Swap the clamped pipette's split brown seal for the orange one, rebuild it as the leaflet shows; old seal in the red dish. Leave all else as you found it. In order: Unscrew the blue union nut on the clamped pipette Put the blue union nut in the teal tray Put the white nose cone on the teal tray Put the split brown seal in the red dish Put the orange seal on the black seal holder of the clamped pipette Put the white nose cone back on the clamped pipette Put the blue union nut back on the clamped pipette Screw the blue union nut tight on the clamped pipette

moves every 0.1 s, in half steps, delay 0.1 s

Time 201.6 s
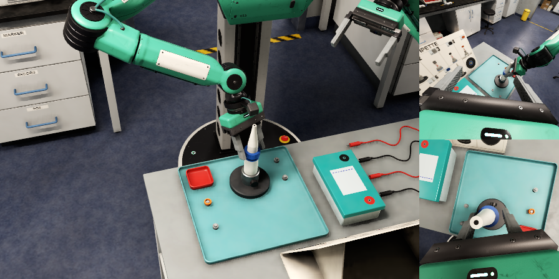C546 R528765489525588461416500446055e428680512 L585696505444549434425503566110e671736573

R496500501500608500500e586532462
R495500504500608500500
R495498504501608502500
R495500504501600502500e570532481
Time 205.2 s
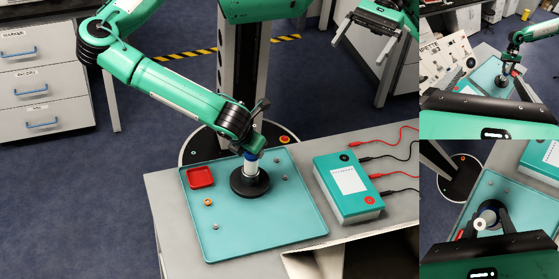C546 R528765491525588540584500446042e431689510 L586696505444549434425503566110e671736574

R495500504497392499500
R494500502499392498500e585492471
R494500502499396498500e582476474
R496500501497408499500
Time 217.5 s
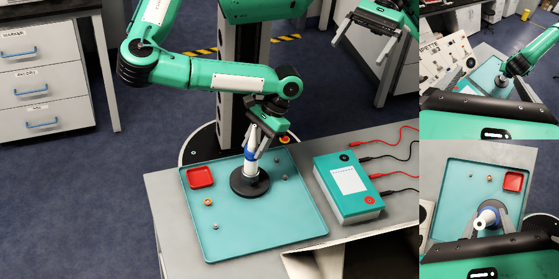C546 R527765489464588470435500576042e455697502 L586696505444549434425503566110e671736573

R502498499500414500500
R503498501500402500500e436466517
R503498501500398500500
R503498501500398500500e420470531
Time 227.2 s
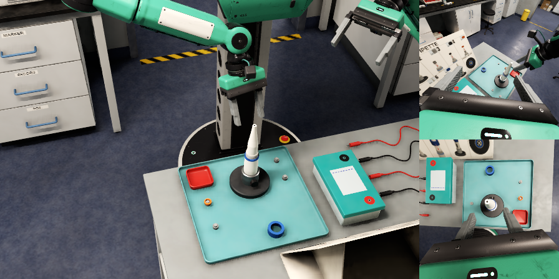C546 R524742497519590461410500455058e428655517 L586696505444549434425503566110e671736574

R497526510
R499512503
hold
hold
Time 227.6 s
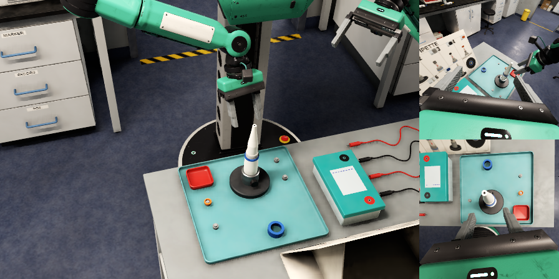C546 R523747499518591462409500458058e429657516 L586696505444549434425503566110e671736573

R501498502
R503506497
R505518490500500500491
R509534478
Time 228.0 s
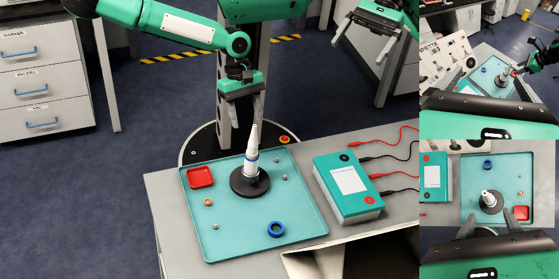C546 R524748499518591462409500458058e429658515 L586696505444549434425503566110e671736573

R514548469498500501492
R514550469e530526476
R513542472
R510528479
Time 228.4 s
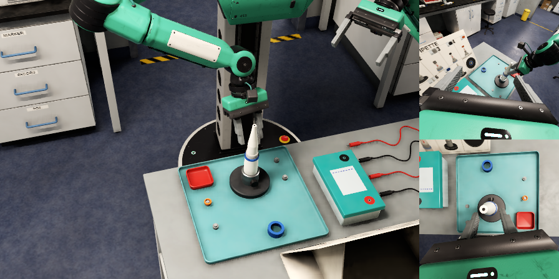C546 R527759491517591462409499457044e435665510 L586696505444549434425503566110e671736573

R505516490
R502504495
hold
hold
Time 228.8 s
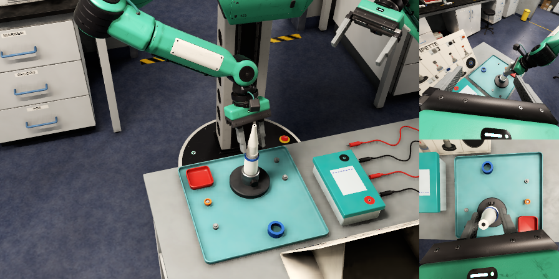C546 R528761489517591461409499458044e436666509 L586696505444549434425503566110e671736573

R499498503500500500474
hold
hold
hold
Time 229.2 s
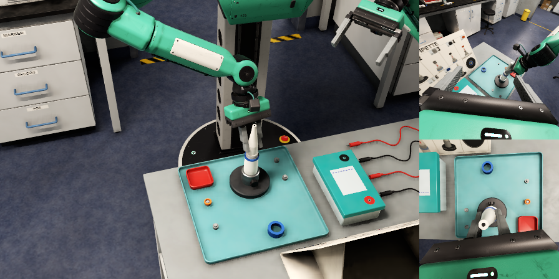C546 R528761489517591462409499458027e436666509 L586696505444549434425503566110e671736574

hold
R501490502
R501482502
R499476503
R499472503
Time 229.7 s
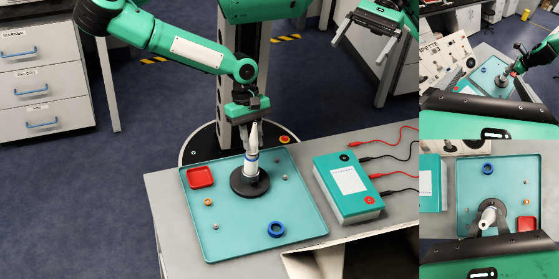C546 R528759489517591462409499458027e436665510 L586696505444549434425503566110e671736573

R499472503e498480505
R499472503e502476506
R499464503
R499458503
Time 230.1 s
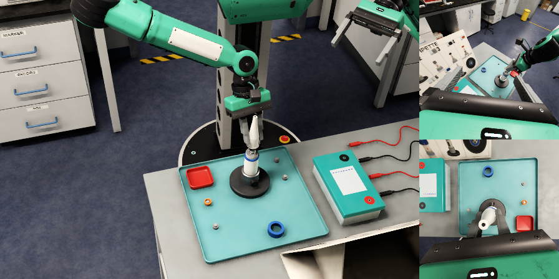C546 R528753489517591461409499458027e435661511 L586696505444549434425503566110e671736574

R499460503
R501470502
R501484502
hold
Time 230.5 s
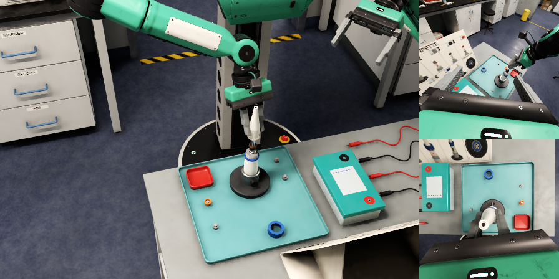C546 R528745489517591461409499458027e433657513 L586696505444549434425503566110e671736573

hold
hold
R499484496
R497476486500502500500
R494498460500504500500e504498499
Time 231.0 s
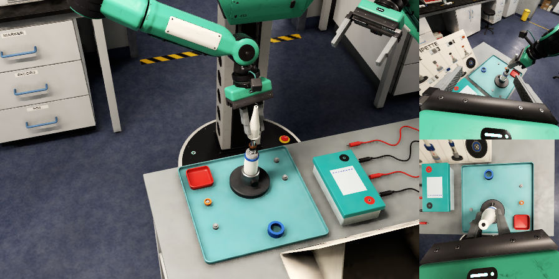C546 R528744489517591461409499458027e433656514 L586696505444549434425503566110e671736573

R492528433500504500500e513514489
R491544416500504500500e513532483
R490548414499504498500e515536482
R486550416497506499500e521532482
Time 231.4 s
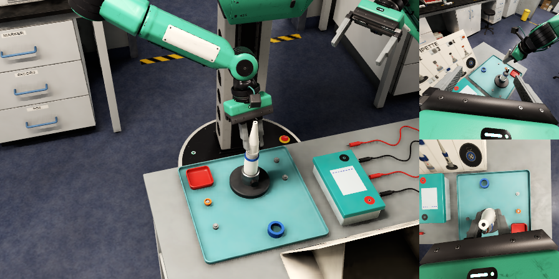C546 R526749475516591462408499460027e434659512 L586696505444549434425503566110e671736574

R488552419
R491560429498504501500
R493572439500506500500
R496584459499506498500e521568482
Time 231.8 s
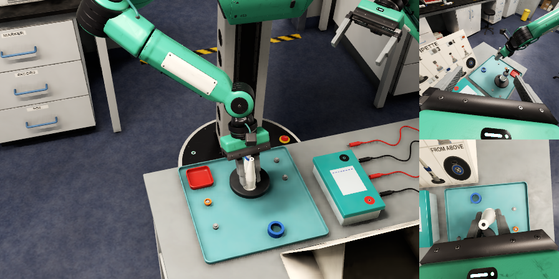C546 R524761457514591461407499464027e439667508 L586696505444549434425503566110e671736573

R496594476497504499500e514582486
R497594491498504501500 Le501500502
R498590501500504500500
R501570504
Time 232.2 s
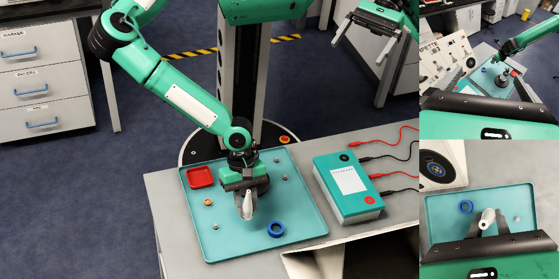C546 R523782450513591460405499467027e443682505 L586696505444549434425503566110e671736573

R499552504499502498500
R499532504
R499518504
R499506503
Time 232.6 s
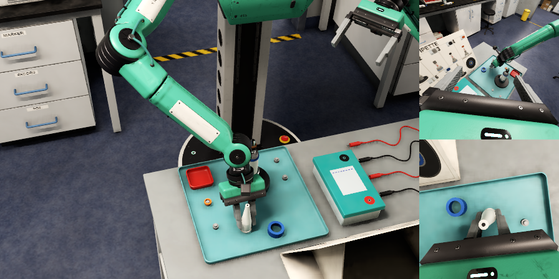C546 R524794450513591460405500469027e446690504 L586696505444549434425503566110e671736574

R501502502
hold
R501502502500500500500
hold
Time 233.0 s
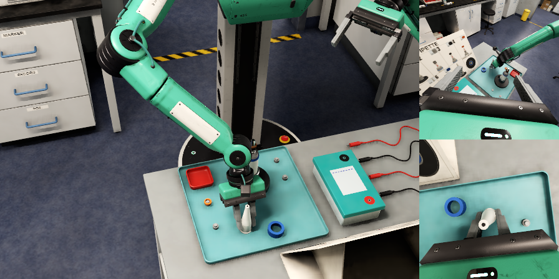C546 R524795450513591460405500469027e446691504 L586696505444549434425503566110e671736574

R499502503500500500527
hold
hold
hold
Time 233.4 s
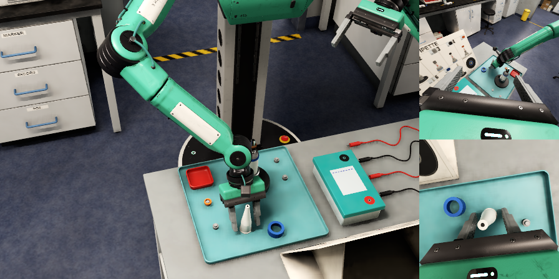C546 R524796450513591460405500469054e446691504 L586696505444549434425503566110e671736574

R499494503
R498482507
R498468511500498500500
R495444517
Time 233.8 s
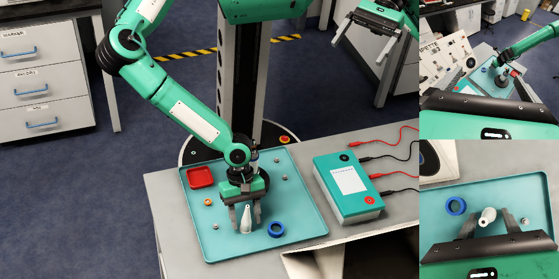C546 R523793451513591460405500469054e445690504 L586696505444549434425503566110e671736574

R494424524500496500500e474452510 Le500500500
R492412531503496501500e474440511
R495412538503496501500
R499414545500494500500
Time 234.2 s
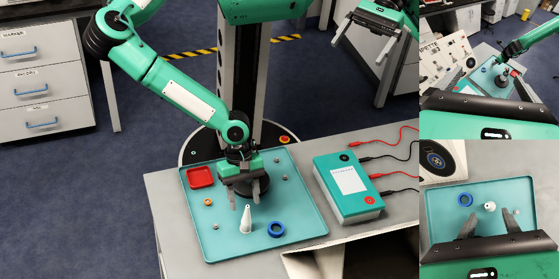C546 R522777456514591461406500466054e439680506 L586696505444549434425503566110e672736573

R503418554500494500497
R507428566503496501507e483458512
R512436572503496501495e489458510
R515440577503496501500e491464510
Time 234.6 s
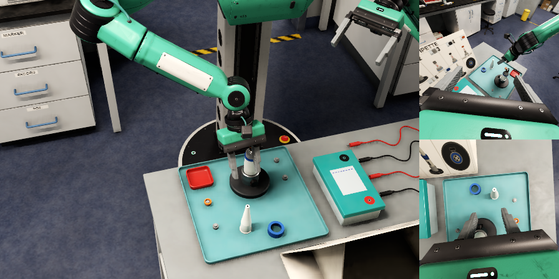C546 R523759469515591461407500462049e433670510 L586696505444549434425503566110e672736573

R515444577503496501500e497468510
R515446576502496499500
R513454572502496499500
R510480550501496502500
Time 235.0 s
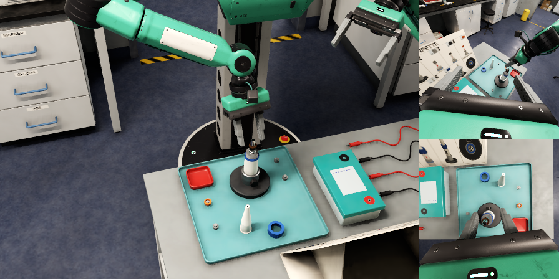C546 R526747485516591463409500460046e430663513 L586696505444549434425503566110e672736573

R505506526
R502512510
hold
hold
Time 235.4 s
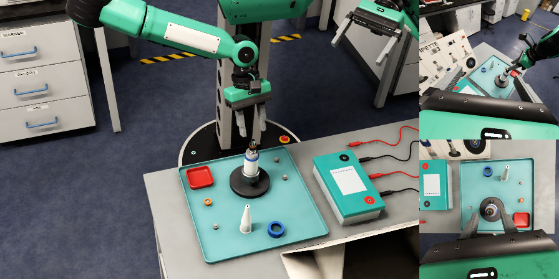C546 R527747490516592463409499458046e431662513 L586696505444549434425503566110e672736573

hold
R502512499500498500493
R503528497500498500487
R502542495e510520488
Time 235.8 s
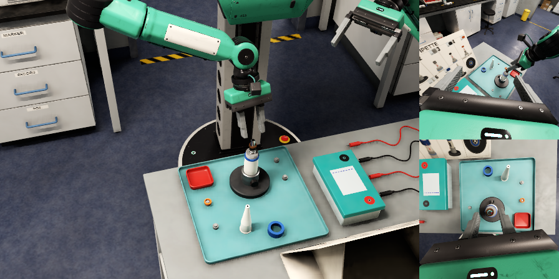C546 R527749490516592463409499458033e431663513 L586696505444549434425503566110e672736573

R503544497e512522487
R503536501e511522490
R501524502e506516493
R499512503
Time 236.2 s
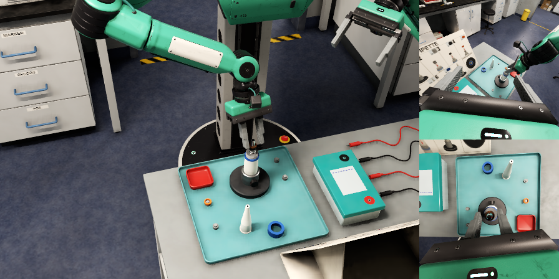C546 R528758489516592464409499458033e434667510 L586696505444549434425503566110e672736574

hold
hold
R498498501500500500483
hold
R501498502
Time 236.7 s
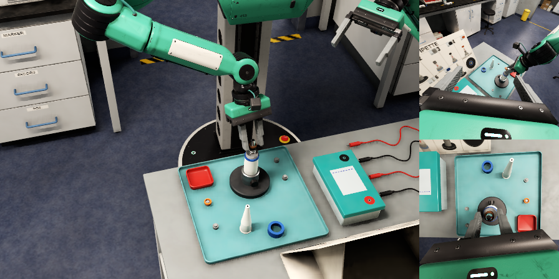C546 R528759489516592464409499458033e434669510 L586696505444549434425503566110e672736573

hold
hold
hold
hold
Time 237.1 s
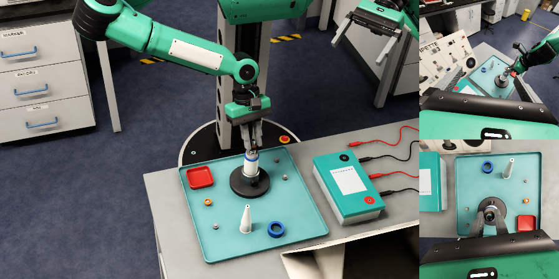C546 R528759489516592464409499458020e434669510 L586696505444549434425503566110e672736573

hold
R499496503
R499490503499500498494
R499484503
R501478502500500500500
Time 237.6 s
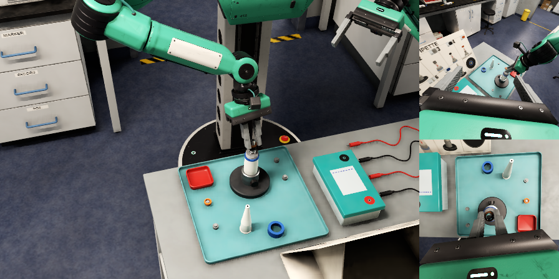C546 R528758489517591463409500458020e434668510 L586696505444549434425503566110e671736573

R501476502
R499474503
R499472503e499480504
R499472503
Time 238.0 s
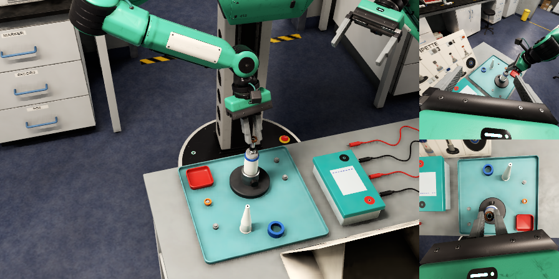C546 R528753489517592463409500458020e433666511 L586696505444549434425503566110e671736573

R501474502
R501484502
hold
R499498503
